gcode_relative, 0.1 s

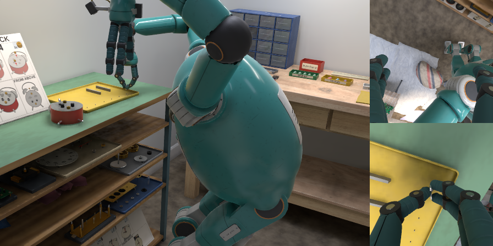R 415 -397 45, 0 -1 -100, -100 9 0, 0, tips 0 -8 145, 12 6 146, -12 6 146. L 249 362 328, 0 0 -100, 0 -100 0, 126, tips 0 75 145, 12 -74 147, -12 -74 147. Base. Camera 14 1334 559, 8 -93 -36, -99 -11 6

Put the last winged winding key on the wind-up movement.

T1 G91 G1 X1.9 Y5.7 Z19.0 A0.0 B-0.1 C2.7 S0.0
